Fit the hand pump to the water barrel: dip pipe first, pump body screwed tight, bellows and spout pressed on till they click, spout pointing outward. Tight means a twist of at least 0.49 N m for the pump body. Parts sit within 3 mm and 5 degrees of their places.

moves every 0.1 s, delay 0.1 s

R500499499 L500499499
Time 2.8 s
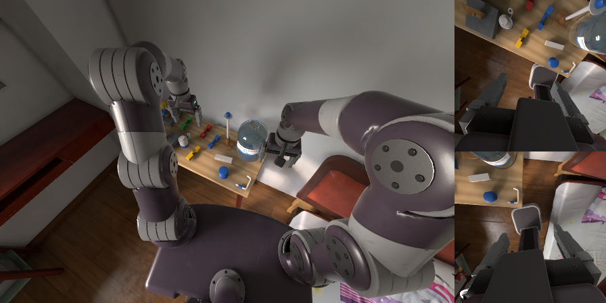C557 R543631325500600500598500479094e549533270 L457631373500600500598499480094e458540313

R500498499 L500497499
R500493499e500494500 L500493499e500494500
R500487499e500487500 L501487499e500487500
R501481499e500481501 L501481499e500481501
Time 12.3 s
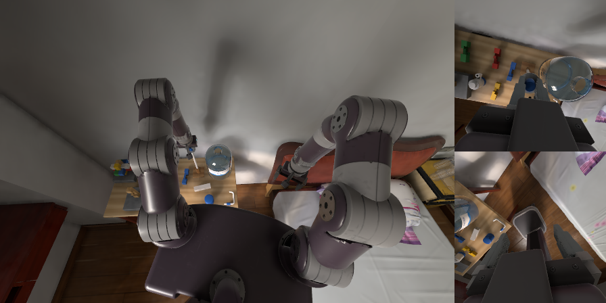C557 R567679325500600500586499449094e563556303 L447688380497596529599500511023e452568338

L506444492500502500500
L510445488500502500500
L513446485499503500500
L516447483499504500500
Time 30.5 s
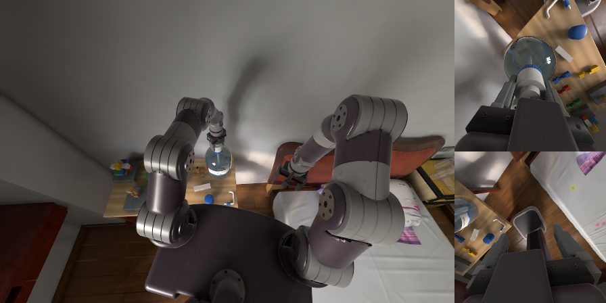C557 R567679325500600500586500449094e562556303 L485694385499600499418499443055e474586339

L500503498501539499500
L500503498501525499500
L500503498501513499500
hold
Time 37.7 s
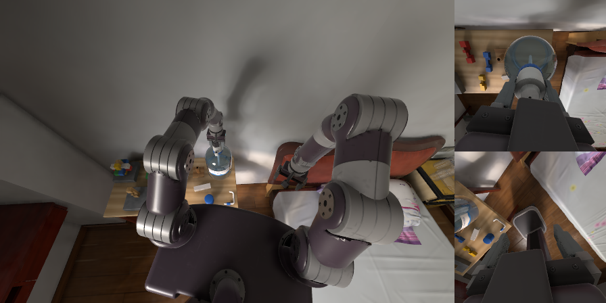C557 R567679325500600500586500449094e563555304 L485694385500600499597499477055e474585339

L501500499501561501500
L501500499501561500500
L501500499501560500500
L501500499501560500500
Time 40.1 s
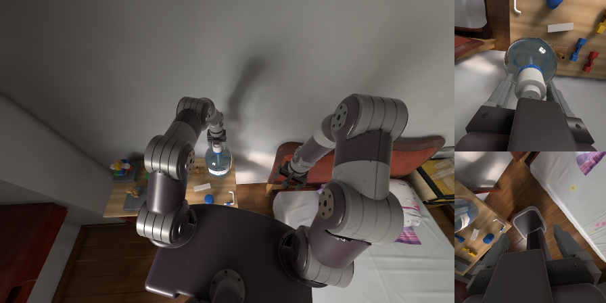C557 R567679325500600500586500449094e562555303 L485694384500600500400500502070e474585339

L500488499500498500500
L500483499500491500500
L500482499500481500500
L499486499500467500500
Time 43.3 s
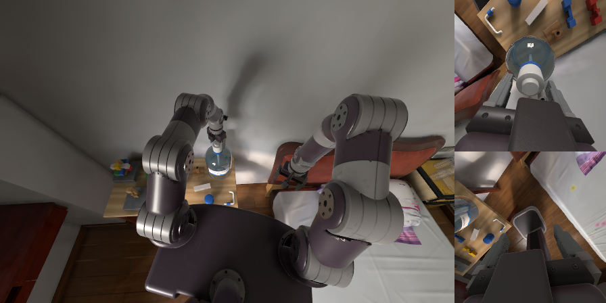C557 R567679325500600500586500449094e562555303 L485690385500600500423500564070e474581338

L500511499500497500460
L500506499500500500460
L500501499501501500460
L500500498501501500490
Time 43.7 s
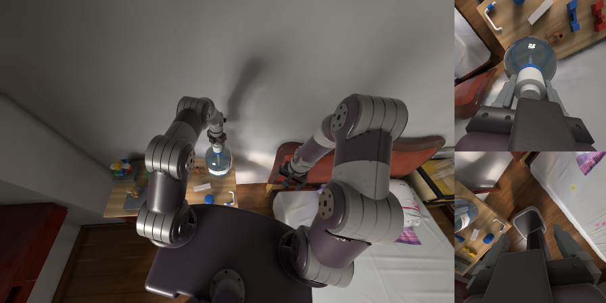C557 R567679325500600500586500449094e563555303 L485695385500600499420500560055e475585340

L500500498500500500490
L500500498500500500490
hold
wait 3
L500500498500507500500
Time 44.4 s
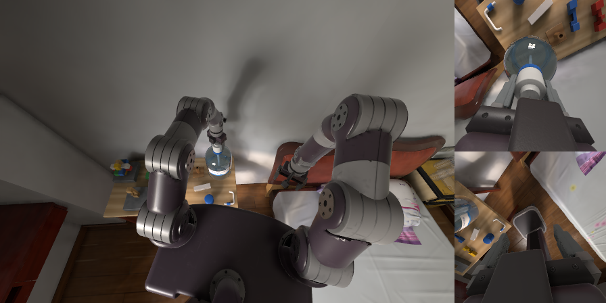C557 R567679325500600500586500449094e562555303 L485695385500600500420500560055e474585340

L500500498500516500500
L500500498500529500500
Re500501502 L500500498500541500500e500504498
L500500498500550500500
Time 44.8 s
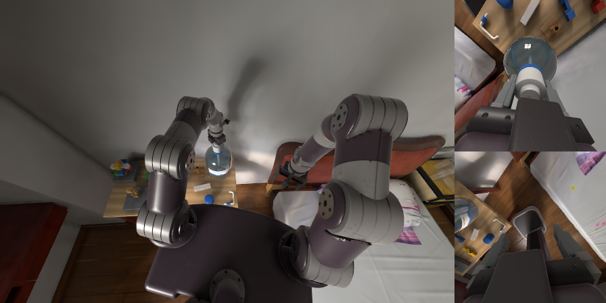C557 R567679325500600500586500449094e562555303 L485695385500600500441500581055e474585340

L500500498500555500500
L500500499500555500500
L500500499500556500500
L500500499500557500500
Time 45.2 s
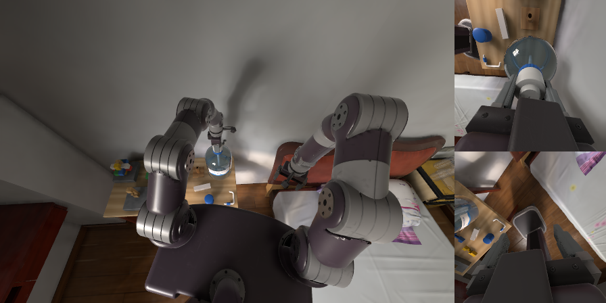C557 R567679325500600500586500449094e562555304 L485695385500600500515500599055e474586339

L500500499500557500500
L500500499500556500500
L500500499500556500500
L500500499500556500500
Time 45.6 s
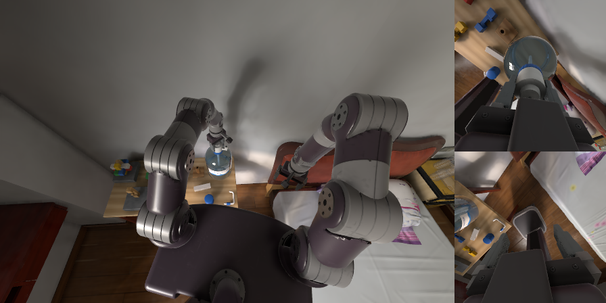C557 R567679325500600500586500449094e563555304 L485695385500600500583500556055e474586339

L500500499500557501500
L500501499500557501500
L500501499500556501500
L500501499500557501500
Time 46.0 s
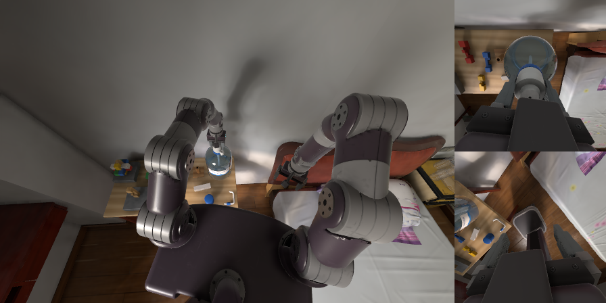C557 R567679325500600500586500449094e563555304 L485695385500600500597499478055e474586340

L501502499500556501500
L501503499500556501500
L501504499500555500500
L501505499501549500500
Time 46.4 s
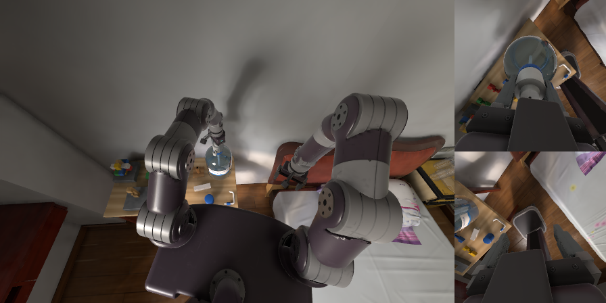C557 R567679325500600500586500449094e563555304 L485695385500600499550499414055e475586340

L501506499501543500500
L501507499501533500500
L501507499501523500500
L501507499501514500500
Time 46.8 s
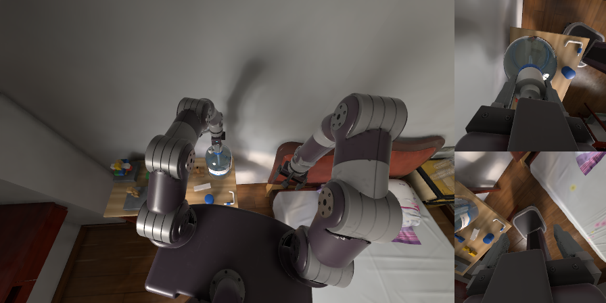C557 R567679326500600500586500449094e563555305 L485695386500600499497499400055e474587341

L501507499501509500500
hold
hold
L501507499501505500517
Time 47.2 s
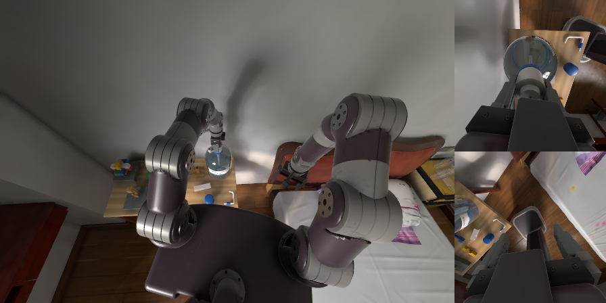C557 R567679326500600500586500449094e563555305 L485695386500600499491499400055e474587341

hold
hold
hold
hold
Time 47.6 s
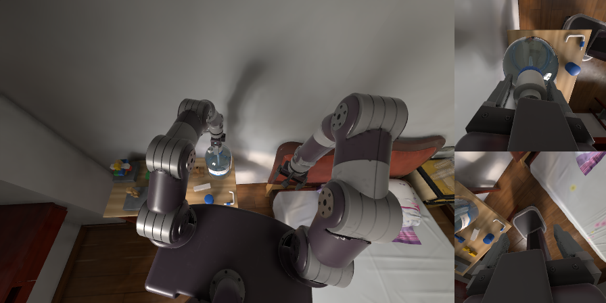C557 R567679325500600500586500449094e562555303 L485698385500600500487500401072e474588340

L499491497
L499483497
L499471496
L498461493499501500500
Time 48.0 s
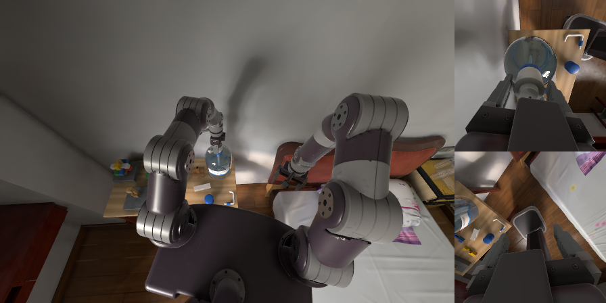C557 R567679325500600500586500449094e563555304 L485693384500600500487500401072e474585339

L496454486499502500500
L493451478500502500500
L491456472500502500500
L491464470499503500504
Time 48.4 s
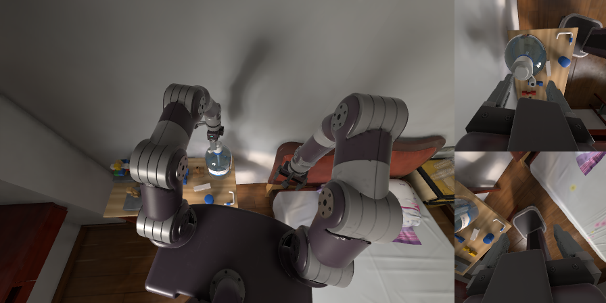C557 R567679325500600500586500449094e562555304 L483674378500600501484501401072e472569331

L492484470499503500500
L492505470499503501500
L493527472499503501500
L493541472499503500500
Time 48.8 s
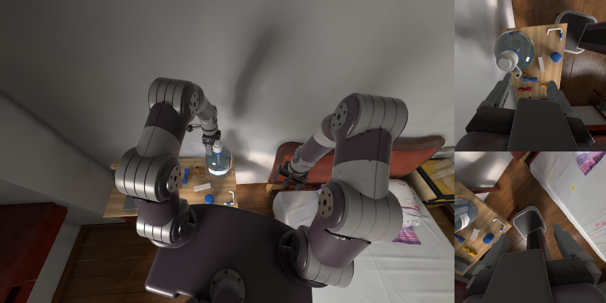C557 R567679325500600500586500449094e563555304 L479671366500600501480501402076e470559323

L493547472499503500500
Re500500501 L494548472500503500500e501528508
L494549471500504500500
L494548472501504500500
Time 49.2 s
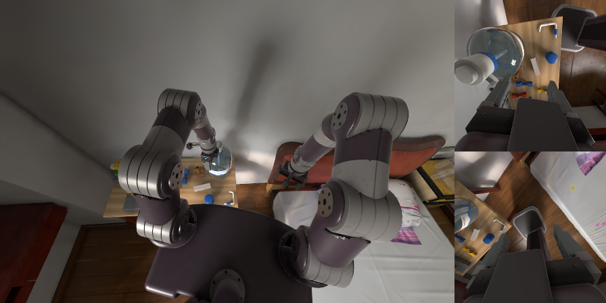C557 R567678325500600500586500449094e563555304 L477691354500600499475499403076e471568326

L493548472501503500500
L494547472500503499500
Re500501502 L494547472500503499500e500541505
Re500500503 L493548473501503500500e501543507
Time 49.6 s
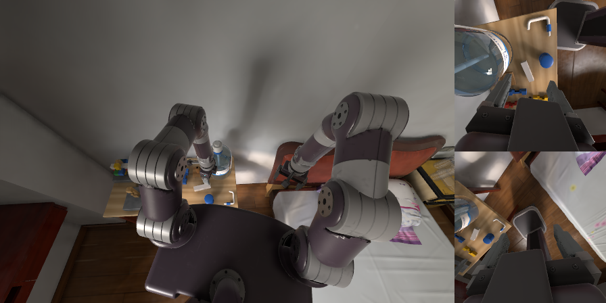C557 R567678325500600500586500449094e562555304 L474711343500600499471499404076e471583330

Re500500503 L494548473501503500500e502546510
L494549473500503500500
L495548476500503500500
L496544482501503500500
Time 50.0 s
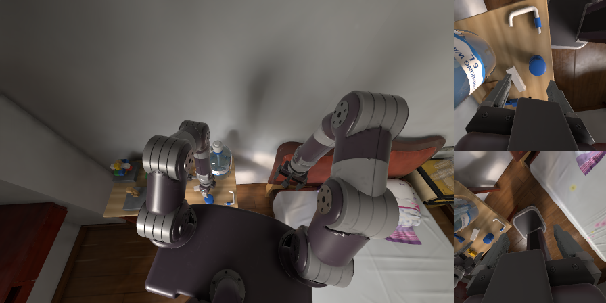C557 R567678325500600500586500449094e563554305 L471733332500600499466499406076e472603333

L498533489
L499521495501501500500
L500509499
hold
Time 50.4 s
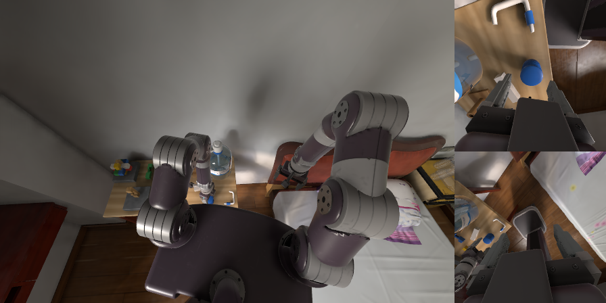C557 R567678325500600500586500449094e563554305 L471745329500600500464500407076e472618333

hold
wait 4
L499500500
hold
hold
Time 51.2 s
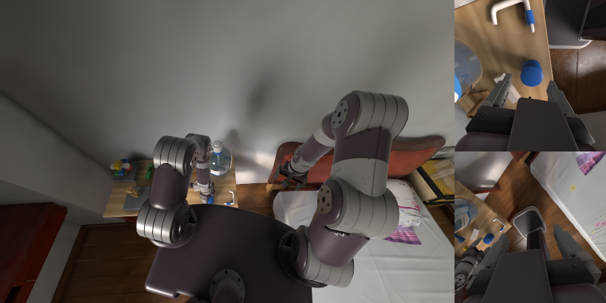C557 R567678325500600500586500449094e563555305 L471746329500600500464500407076e472619333

hold
L498507498
L497516497500499500500
L496524497
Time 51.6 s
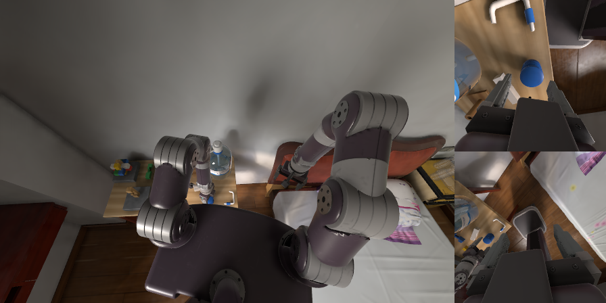C557 R567678325500600500586500449094e563554305 L470748329500600500464500407076e471620333

L497528497500498500500
L498523498
L499514498
L500506499
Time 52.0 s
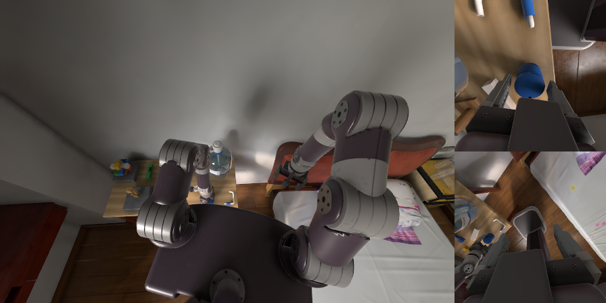C557 R567678325500600500586500449094e563554305 L469758328500600500466499406076e470631332

hold
hold
hold
hold
L500499499500500500460
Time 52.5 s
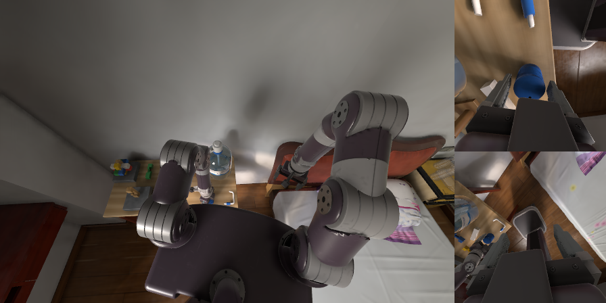C557 R567678325500600500586500449094e563555305 L469759328500600500466500406076e470633331

L500499499500500500460
L500499499500500500460
L500499500500500500490
L500495500500501500490
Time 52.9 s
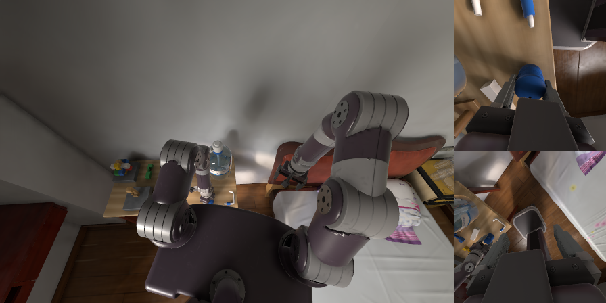C557 R567678325500600500586500449094e563555305 L469759328500600500466500406056e470633331

L500488500500501500490
L500476502500503500500
L502464506500507500500
L503454512500511500500
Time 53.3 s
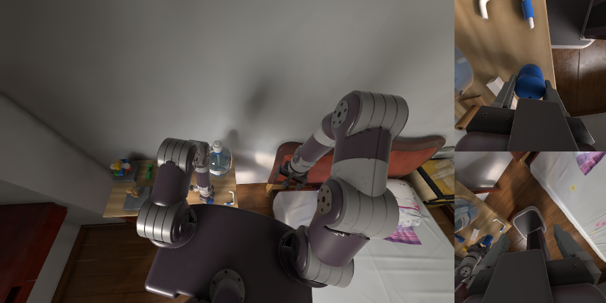C557 R567678325500600500586500449094e563555305 L469752329500600500463500407056e470628332

L505450519500515500500
L506448523500518500500
L507448525499520500500
Re500500499 L507449525499520500500e502451505
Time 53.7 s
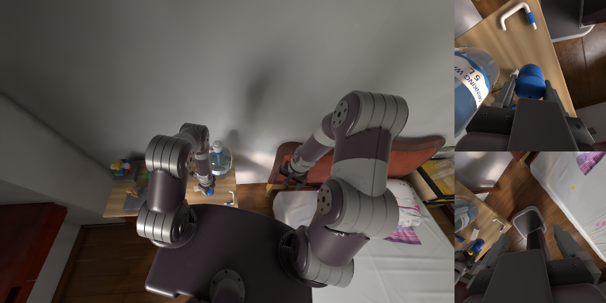C557 R567678325500600500586500449094e563555305 L471731337500600500443500418056e471607334

Re500500498 L506448526500519500500e501452500
L506447526500519500500e499455491
L507448526500520500500
L508447527500520500500
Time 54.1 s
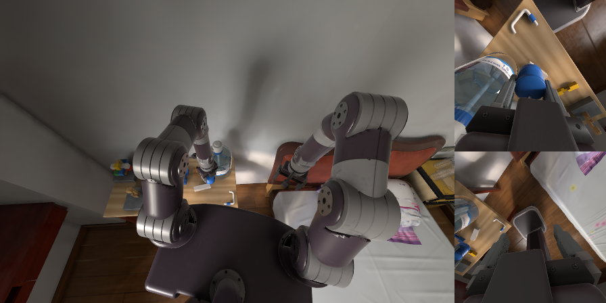C557 R567679325500600500586500449094e563555304 L474710347500600500422500437056e471587333

L507448526499519500500
L507447526499519500500
L507447526500520500500
L507452526500519500500
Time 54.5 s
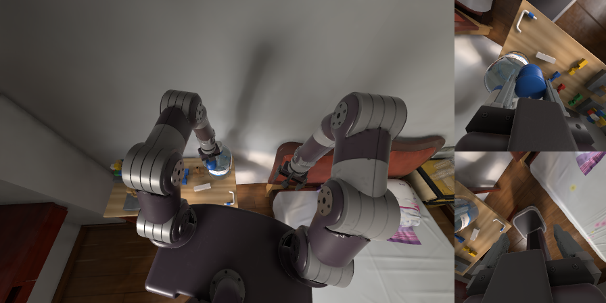C557 R567679325500600500586500449094e563555305 L477689359500600500408500461056e470571328

L507458527500518500500
L506469524500514500500
L505482519500510500500
L503492512500506500500
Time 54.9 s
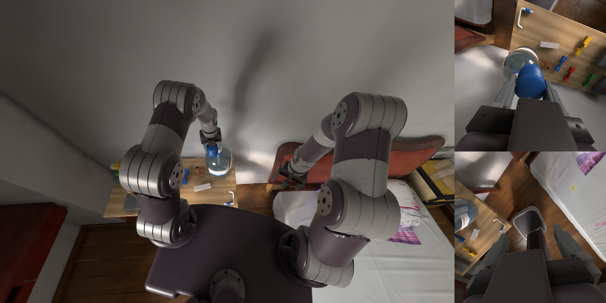C557 R567679325500600500586500449094e563555305 L480673369500600500401500484056e470563325

hold
hold
hold
hold
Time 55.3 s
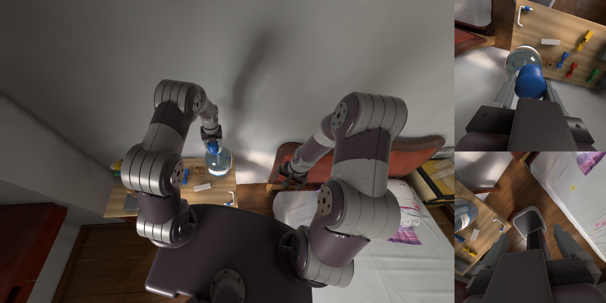C557 R567679325500600500586500449094e563555304 L480672371500600500401500487056e470563326

L500499499
hold
hold
L502499505
L504500512
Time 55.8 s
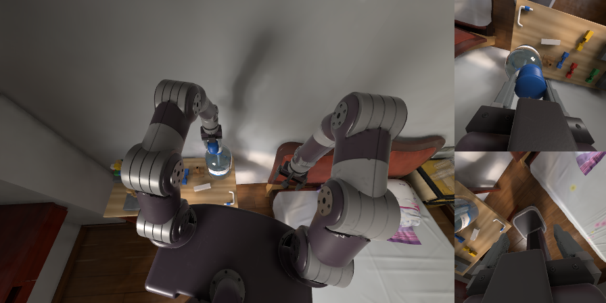C557 R567679325500600500586500449094e563555305 L481672371500600500401500487056e470563326

L506502522
L508504528
L507507526
L505510518
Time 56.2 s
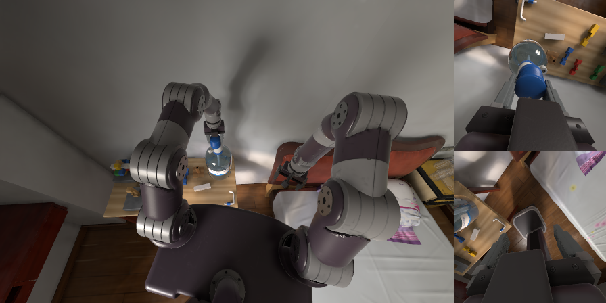C557 R567679325500600500586500449094e563555305 L483674381500600499401500487056e472568331

L502512508
L501512501
L500509498
L500505499
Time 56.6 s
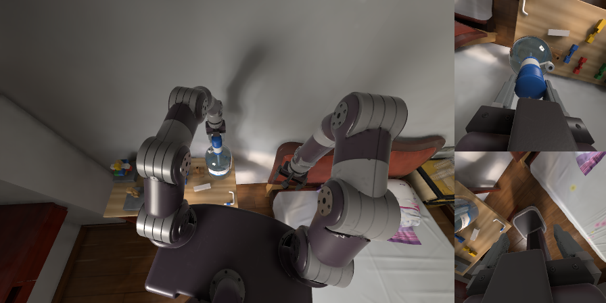C557 R567679325500600500586500449094e563555304 L485679385500600500401500487056e473574335

hold
L499502499
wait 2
L499505499
L500508499
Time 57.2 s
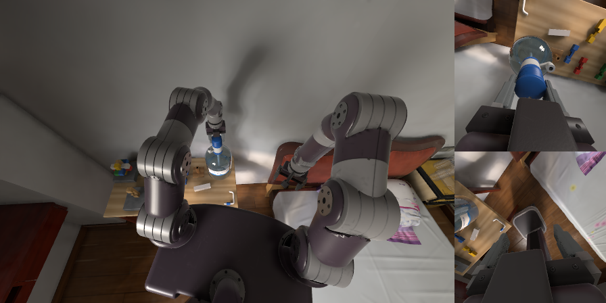C557 R567679325500600500586500449094e563555305 L484679385500600500401500487056e473575336

L500511499
L500513499
hold
hold
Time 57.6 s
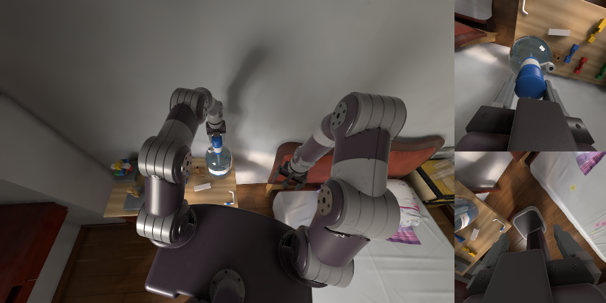C557 R567679326500600500586500449094e563555306 L485680387500600500401500488056e473576338

hold
L500509499
L500505499
L500501499
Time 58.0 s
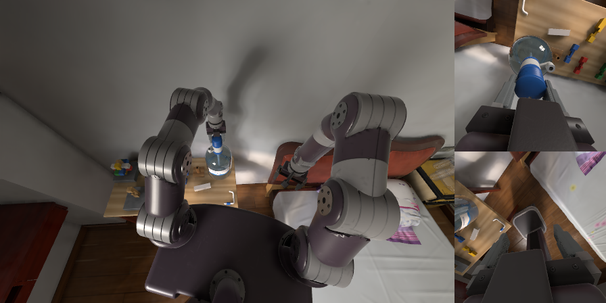C557 R567679326500600500586500449094e563555306 L485680386500600500401500488056e473576337

L500497499
hold
hold
hold
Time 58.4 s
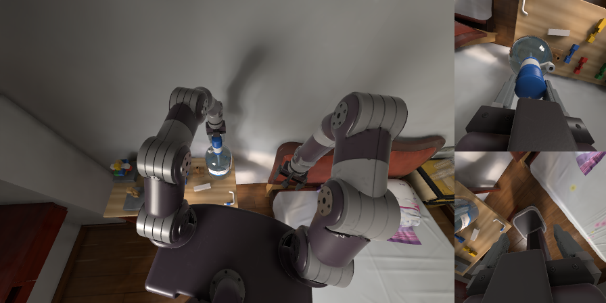C557 R567679325500600500586500449094e563555304 L485680385500600500401500488056e473575335

hold
L500497499500500500518
hold
hold
